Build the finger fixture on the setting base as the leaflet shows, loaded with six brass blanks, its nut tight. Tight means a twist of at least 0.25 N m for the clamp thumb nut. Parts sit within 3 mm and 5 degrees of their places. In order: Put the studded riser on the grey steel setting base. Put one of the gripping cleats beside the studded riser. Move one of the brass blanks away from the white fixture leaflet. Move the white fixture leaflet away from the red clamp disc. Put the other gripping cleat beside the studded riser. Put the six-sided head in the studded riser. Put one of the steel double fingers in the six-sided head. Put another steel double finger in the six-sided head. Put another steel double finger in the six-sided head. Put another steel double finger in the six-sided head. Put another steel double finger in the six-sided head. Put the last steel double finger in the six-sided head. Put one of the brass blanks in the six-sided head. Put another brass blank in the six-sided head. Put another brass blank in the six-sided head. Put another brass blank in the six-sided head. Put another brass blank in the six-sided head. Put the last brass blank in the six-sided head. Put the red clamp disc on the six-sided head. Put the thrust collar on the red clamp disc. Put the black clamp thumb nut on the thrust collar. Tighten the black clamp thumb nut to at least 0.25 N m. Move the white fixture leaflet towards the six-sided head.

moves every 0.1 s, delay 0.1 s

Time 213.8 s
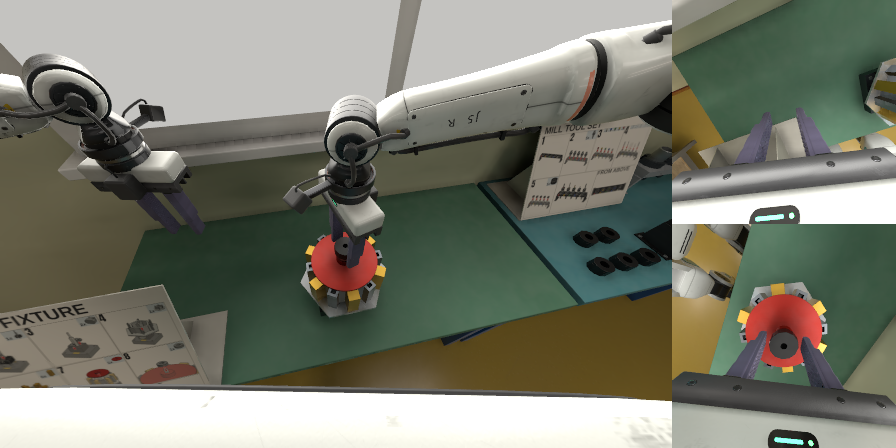C551 R506602313500600500438500578058e577515301 L423595322500600500600500498042e373524266 E501552

R501499501500445500500
R501499500500445499500
R500500500500445499500
R500500500500445500500
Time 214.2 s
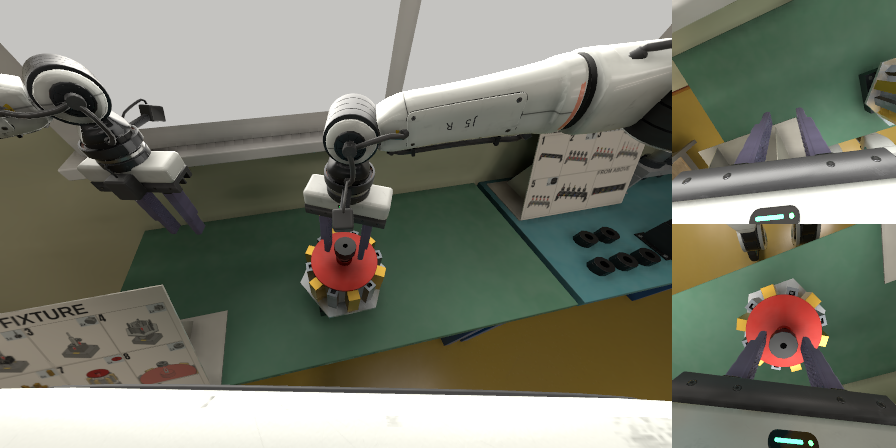C551 R506602313500600500400500506058e578519301 L423595322500600500600500498042e373524266 E501552

R500500500500446500500e502502500
R500500500500446500500
R500500500500445500500
R500500500500445500500
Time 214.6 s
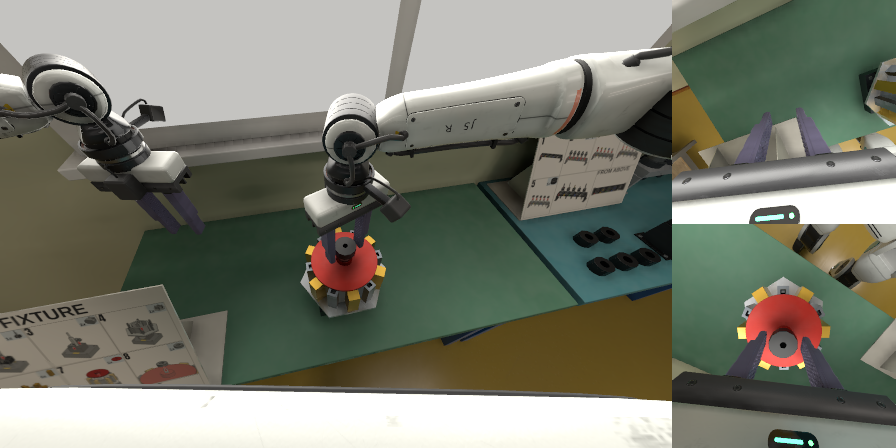C551 R506602313500600500429500430058e579521301 L423595322500600500600500498042e374524266 E501552

R500500500500445500500
R500500500500445500500
R500500500500445500500
R500500500500445500500e501501500
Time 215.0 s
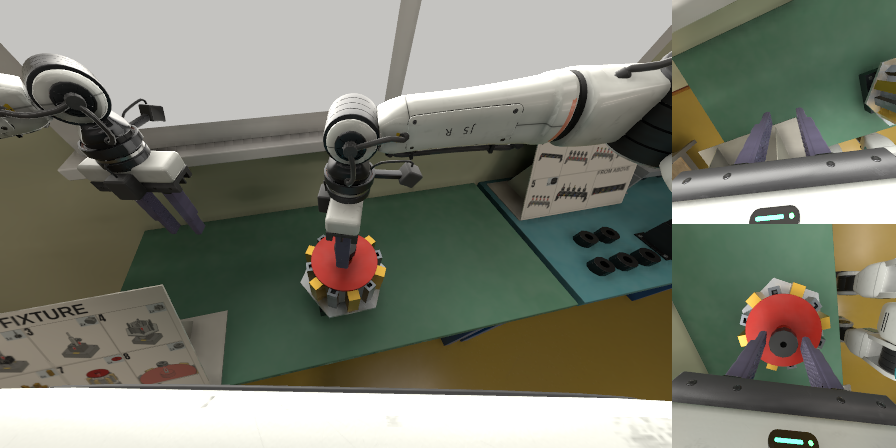C551 R506602313500600500505500400058e579523302 L423595322500600500600500498042e374524266 E501552

R500500500500446499500
R500500500500446499500
R500500500500445500500
R500500501500445500500
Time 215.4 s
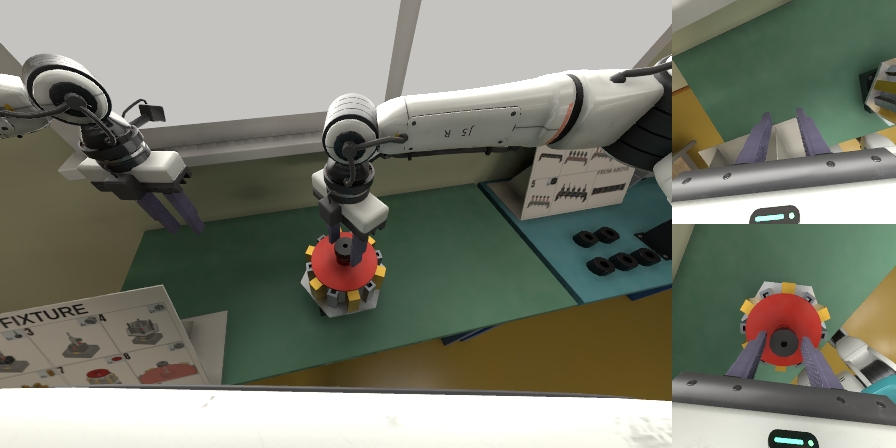C551 R506602313500600500577500436058e580525302 L423595322500600500600500498042e374524266 E501552

R500500500500445500500
R500500499500445500500
R500500500500445499500
R500500501500448499500e500499500
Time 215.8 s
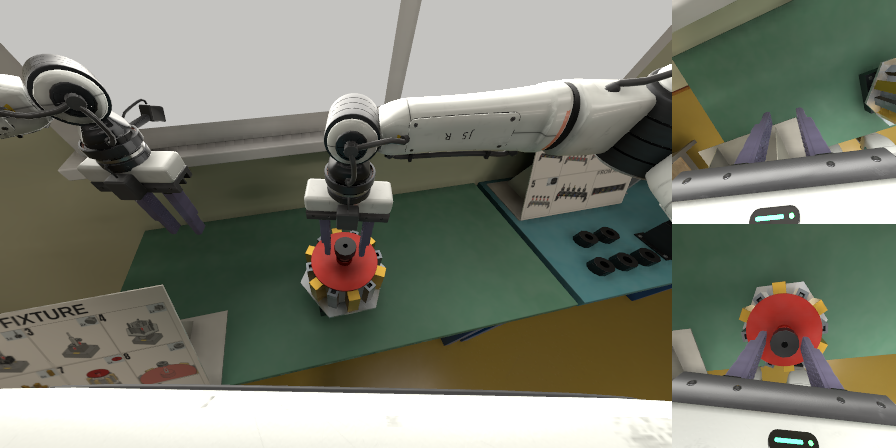C551 R506602313500600500599500515058e580527302 L423595322500600500600500498042e374524266 E501552

R500500500500458500500
R500500500500471500460
R500500500500485500460
R500500500500495500460
